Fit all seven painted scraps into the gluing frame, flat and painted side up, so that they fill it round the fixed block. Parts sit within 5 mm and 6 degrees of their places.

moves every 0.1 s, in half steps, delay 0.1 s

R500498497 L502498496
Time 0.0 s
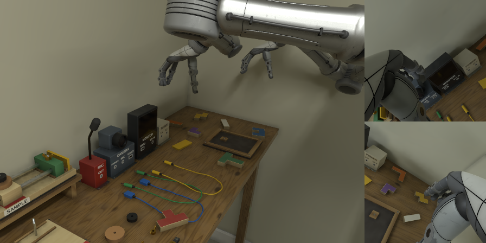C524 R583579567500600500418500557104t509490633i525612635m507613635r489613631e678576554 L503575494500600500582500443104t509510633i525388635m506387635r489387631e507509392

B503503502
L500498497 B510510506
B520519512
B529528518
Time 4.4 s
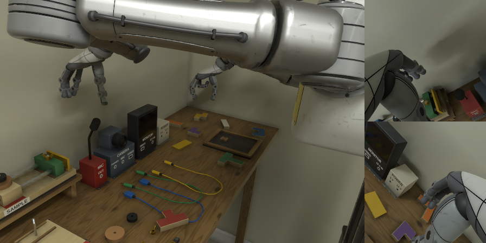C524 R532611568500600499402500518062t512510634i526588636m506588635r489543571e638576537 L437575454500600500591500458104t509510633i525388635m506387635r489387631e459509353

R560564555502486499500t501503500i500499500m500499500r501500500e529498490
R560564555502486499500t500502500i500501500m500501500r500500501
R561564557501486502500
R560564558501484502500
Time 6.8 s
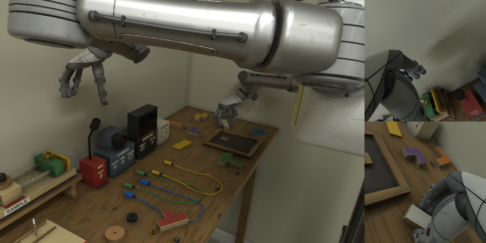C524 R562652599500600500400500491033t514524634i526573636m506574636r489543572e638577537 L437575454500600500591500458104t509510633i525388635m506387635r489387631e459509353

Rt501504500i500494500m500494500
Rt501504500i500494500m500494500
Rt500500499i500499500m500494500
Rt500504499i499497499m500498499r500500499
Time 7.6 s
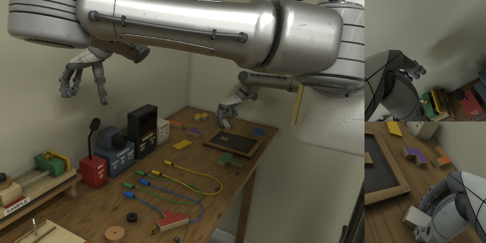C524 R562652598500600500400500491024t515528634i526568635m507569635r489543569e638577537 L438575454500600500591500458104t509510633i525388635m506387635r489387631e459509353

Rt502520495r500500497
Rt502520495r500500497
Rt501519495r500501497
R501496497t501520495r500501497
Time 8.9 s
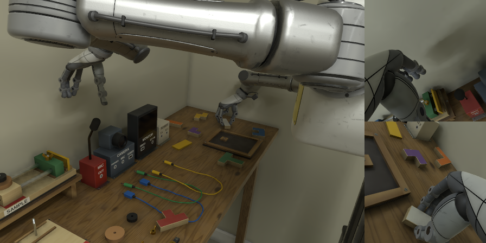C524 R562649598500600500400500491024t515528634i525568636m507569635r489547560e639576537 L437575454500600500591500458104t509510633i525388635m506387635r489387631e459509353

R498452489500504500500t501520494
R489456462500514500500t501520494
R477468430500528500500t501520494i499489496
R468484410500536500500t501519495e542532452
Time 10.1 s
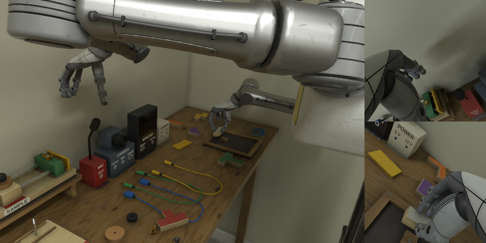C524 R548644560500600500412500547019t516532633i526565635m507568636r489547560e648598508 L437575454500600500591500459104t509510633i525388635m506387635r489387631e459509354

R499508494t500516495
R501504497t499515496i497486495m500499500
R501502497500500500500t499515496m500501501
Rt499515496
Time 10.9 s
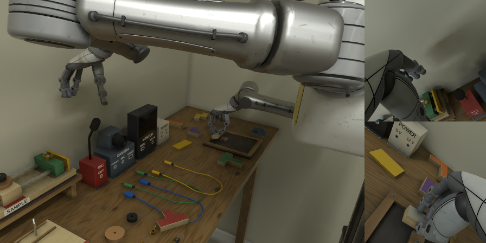C524 R547646559495600505414494550012t516535633i527566636m506559632r489547560e649601502 L437575454500600500591500458104t509510633i525388635m506387635r489387631e459509354

R518500483544520546500t498513496i497486495m500498499
R516502484535516535500t498512496
R507506489519508517500t498513496i496484495m500497499
R501510497t498513497
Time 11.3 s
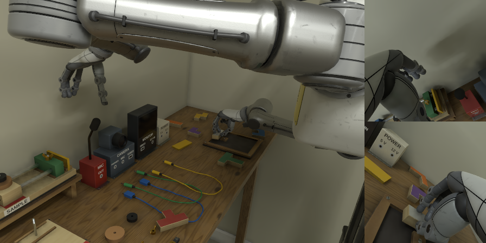C524 R549646557474592529424462553010t516536633i526566636m506557631r489547560e649609475 L438575453500600500591500459104t509510633i525388635m506387635r489387631e460509354

R499512503t498513496
R501508502t498514496i497483494m500499500
R502502499t498515496m500498500
Rt498515496i497483494
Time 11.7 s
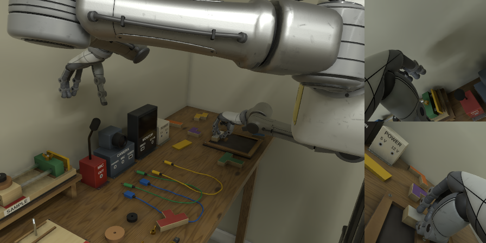C524 R549648558474592529425462554009t516535633i526566636m506555631r489547560e648610474 L437575454500600500591500458104t509510633i525388635m506387635r489387631e459509354

Rt498516495
Rt498516495
Rt498516495
Rt498516495
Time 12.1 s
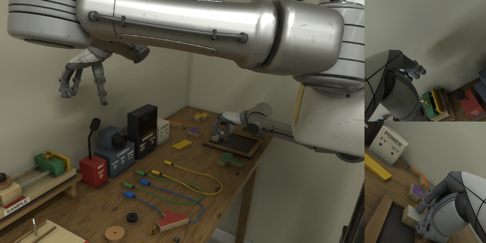C524 R549648558474592529425462554008t516535634i526566637m506554631r489547560e648610474 L437575454500600500591500458104t509510633i525388635m506387635r489387631e459509354

R500500500t498516495
Rt497516495m500501501
Rt497516495
Rt497516495
Rt497516495i497483494
Rt498512496i498487495
Rt499504499i499496499m500501500
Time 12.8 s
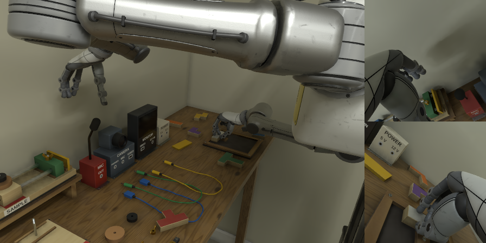C524 R549648558474592529425462554008t516535634i526566637m506554631r489547560e648610474 L437575453500600500591500459104t509510633i525388635m506387635r489387631e459509354

Rt500499500i500501500
hold
Rt500499500i500501500m500501500
Rt500499500i500502500m500502500
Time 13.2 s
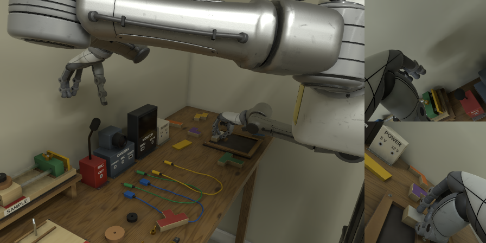C524 R549648558474592529425462554011t516534634i526567637m506555631r489547560e648610474 L437575454500600500591500459104t509510633i525388635m506387635r489387631e459509354

R502496499t500497500i500504500m500503500
R502490499t499493500i500508499m500511502r500499503
R500480500t498490500i500509499m500516503r500497506
R491464505497508502500t498489500i500510499m501519503r500497507
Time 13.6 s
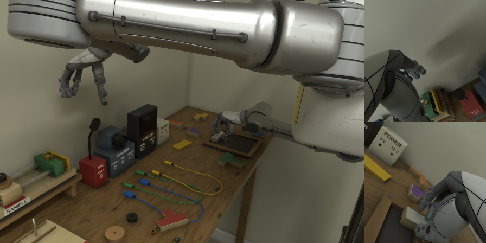C524 R549646558474592529425462553026t515527634i526574636m506565633r489546563e648610475 L437575454500600500591500458104t509510633i525388635m506387635r489387631e459509354

R475452517493518504500t498489500i500509499m501517502r500498507
R446464539483536503500t498489500i500510500m501514501r500499505e389536509
R420486557472554500500m500510501e349534540
R407496566467564496500t499497500r500500502e328520559
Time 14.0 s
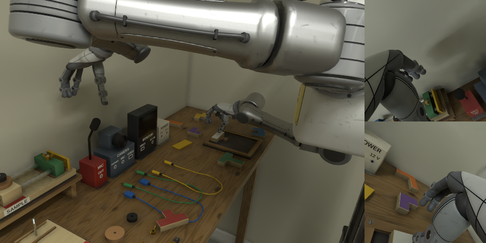C524 R538640566479595523442469575054t513515634i526585636m507584635r489543570e629615479 L438575453500600500591500459104t509510633i525388635m506387635r489387631e459509354

R404496570469568495500e325500573
R406496569473570493500t500501500e319480574
R408494568475570489500e315458576
R407494567476570486500e308432576
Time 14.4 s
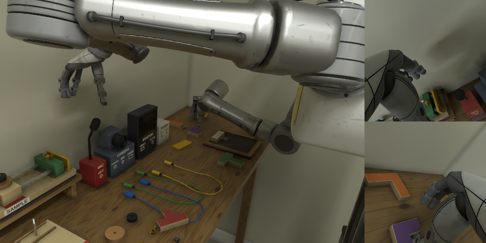C524 R518640581491599508486491599056t513514634i526586636m507586635r489543571e591612494 L437575454500600500591500458104t509510633i525388635m506387635r489387631e459509354

R409498566479568484500e314408575
R420512557489558490500
R439522545497546495500
R465522528502530499500
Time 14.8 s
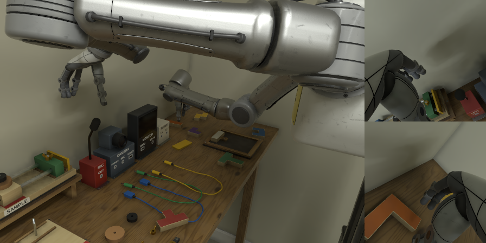C524 R501643593500600499528501596056t513515634i526586636m507586635r489543571e559593507 L437575454500600500591500459104t509510633i525388635m506387635r489387631e460509353

R484512512503518501500
R498504504
hold
hold
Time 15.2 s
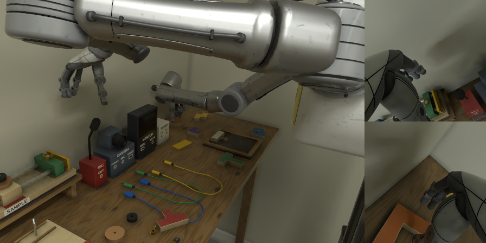C524 R499645595500600500536500593056t513515634i526586636m507586635r489543571e554589509 L438575453500600500591500459104t509510633i525388635m506387635r489387631e460509353

hold
R501508497t501504500i500496500m500496500
R502516496t501505500i500495500m500495500
R502520496t501505500i500495500m500495500
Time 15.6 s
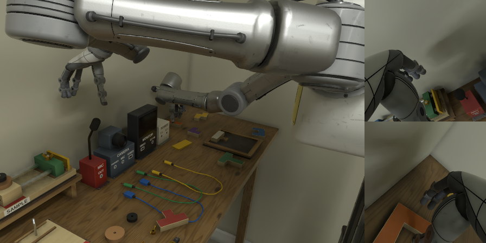C524 R499647595500600500536500593050t513517634i526584636m507583635r489543571e554589509 L437575454500600500591500459104t509510633i525388635m506387635r489387631e460509353

R503522498t501504500i500494500m500495500
R503516498t501504500i500494500m500495500
R501508497i500494500m500495500
R501502497t501504500i500494500m500495500
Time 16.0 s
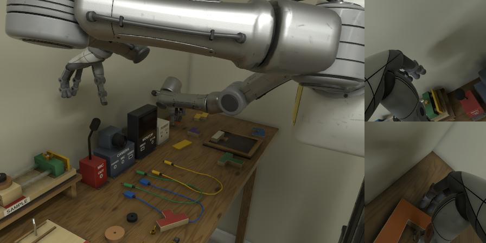C524 R499652595500600500536500593039t514522634i526577636m507577635r489543571e554588510 L437575454500600500591500458104t509510633i525388635m506387635r489387631e460509353

Rt501504500i500494500m500495500
Ri500494500m500495500
Rt501504500i499494500m500495500
Rt501504500i499494500m500495500
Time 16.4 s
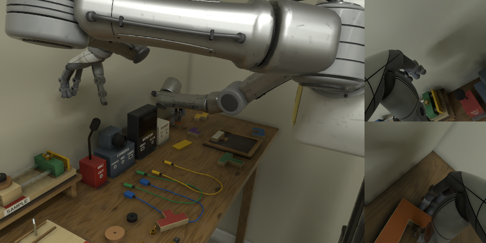C524 R499652595500600500536500593029t514526634i526570636m507571635r489543571e554588510 L437575454500600500591500458104t509510633i525388635m506387635r489387631e460509353

Rt500499500i500498500m500495500
R502498496m500495500
Rt500505499i500495499m500499499
Rt502515497i499492498m500497498r500500498
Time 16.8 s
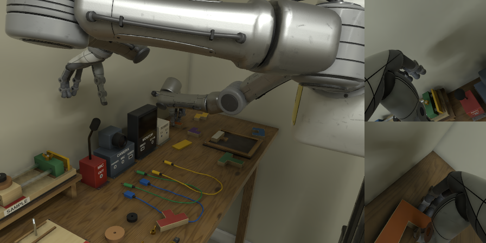C524 R499652595500600500536500593027t514524634i526568636m507567636r489543571e554588510 L437575454500600500591500458104t509510633i525388635m506387635r489387631e460509353

Rt502522495i498489497m500494497r500500497
Rt502523494i498489496m500492496r500500497
Rt502522494i498488496m500491496r500500497
Rt502521495r500500497
Rt502521494r500500497
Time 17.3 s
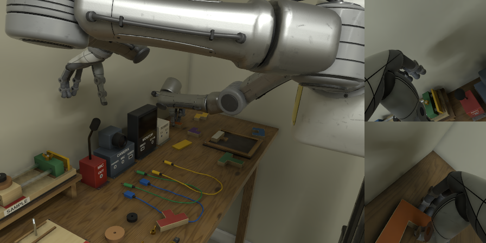C524 R499652595500600500536500593024t515527634i526567636m507568635r489544567e554588510 L437575454500600500591500458104t509510633i525388635m506387635r489387631e460509353

R503496498t502521494m499492497r500500497
R505494497t502521494r500501497
Rt502521494r500501497
R502496496t502521494r500501497
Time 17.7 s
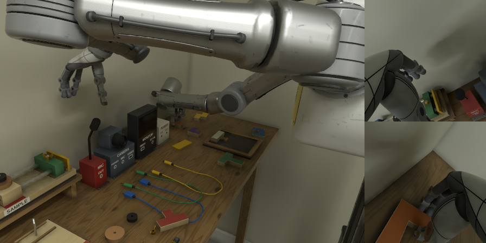C524 R499652595500600500536500593024t515527634i526567636m507568635r489544564e554589509 L437575454500600500591500458104t509510633i525388635m506387635r489387631e460509353

Rt502521494r500501498
Rt502521494r500501498
R501492497t502521494r500502499
R501484497t502521494
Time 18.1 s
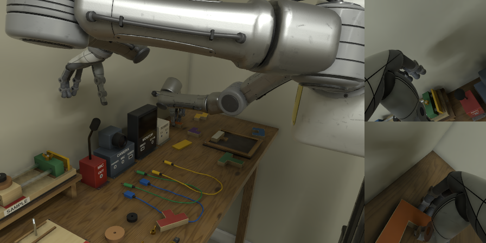C524 R499652595500600500536500593024t515527634i526567636m507568635r489545561e554589509 L437575454500600500591500458104t509510633i525388635m506387635r489387631e460509353

R502468496t502521494
R506452494500498500500t502521494
R517444485500480500500t502521494
R539448468500454500500t502521494
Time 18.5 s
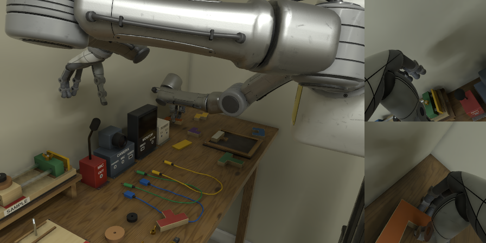C524 R499644594500600500533500594024t515527634i526567636m507568635r489547560e558592508 L437575454500600500591500458104t509510633i525388635m506387635r489387631e460509353

R556460453500436500500t502521494
R561478446500428500500t502521494
R559492447500426500500t502521494e612550481
R558498449499426498500t502521494e616538492
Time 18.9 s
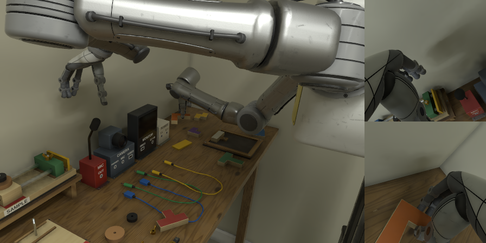C524 R510637584500600500487500599024t515527634i526567636m507568635r489547560e581607500 L438575453500600500591500458104t509510633i525388635m506387635r489387631e460509353

R558500449499426498500t502521494e614526500
R558500449498426501500t502521494e615514506
R558498449498426501500t502521494e616502515
R559498447498426501500t502521494e616490524
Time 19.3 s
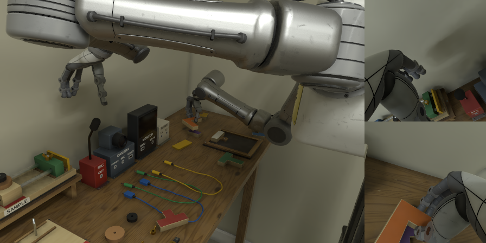C524 R523637574501600501437500578024t515527634i526567636m507568635r489547560e607611501 L437575454500600500591500458104t509510633i525388635m506387635r489387631e459509353

R559500447497428502500t502521494
R558498449496428500500t502521494
R558498449497426499500t502521494
R557498448498426501500t502521494
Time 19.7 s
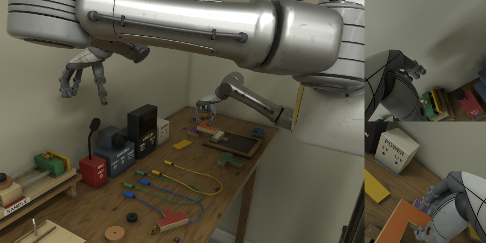C524 R535637563501600501406500534024t515527634i526567636m507568635r489547560e631605507 L438575454500600500591500458104t509510633i525388635m506387635r489387631e459509353

R557498448497426502500t502521494e577450540
R560498448496426500500t502521494e563450540
R560498448497426499500t502521494
R557498448497428499500t502521494
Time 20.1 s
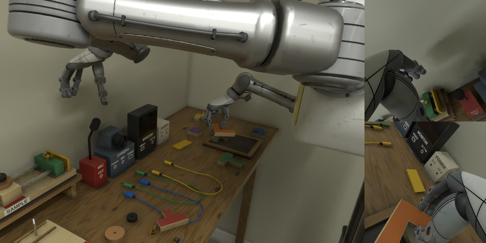C524 R547637552500600501402500480024t515527634i526567636m507568635r489547560e646595515 L438575454500600500591500458104t509510633i525388635m506387635r489387631e459509354

R557500448497428499500t502521494
R558502449497428499500t502521494
R556508453497432499500t502521494i498487496e514468527
R547516458497440499500t502521494e502480520
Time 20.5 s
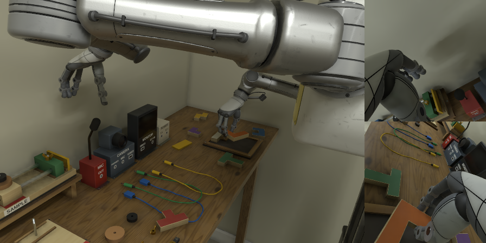C524 R559638541500600501426501433024t515527634i526567636m507568635r489547560e653585521 L438575454500600500591500458104t509510633i525388635m506387635r489387631e459509354

R538522466499452498500t502521494
R528520477499466498500t502521494
R517514485499480498500t502521494
R508508493t502521494
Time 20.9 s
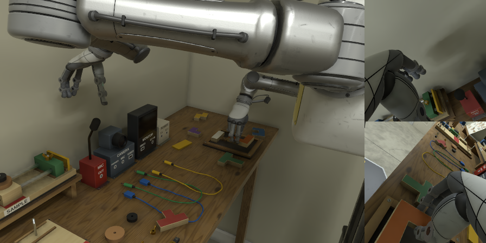C524 R566642535500600501450500413024t515527634i527567636m507568635r489547560e654583522 L437575454500600500591500459104t509510633i525388635m506387635r489387631e459509354

R502504496t502521494
Rt502521494
Rt502521494
Rt503521494
